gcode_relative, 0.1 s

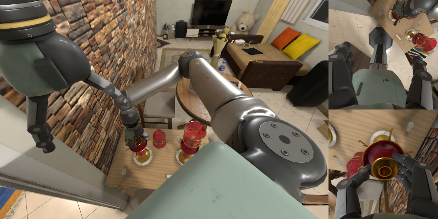R 466 -141 235, 1 0 -100, 43 90 0, 49, tips 0 -31 144, 23 26 146, 0 36 147, -23 28 146. L 336 -28 671, 0 0 -100, 0 -100 0, 126, tips 0 76 145, 23 -74 147, 0 -74 147, -23 -74 147. Base. Camera 118 -51 863, 52 -42 -74, -63 -78 0

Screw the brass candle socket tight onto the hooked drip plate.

T1 G91 G1 X-0.1 Y0.1 Z-3.5 A0.0 B0.0 C0.0 S34.3
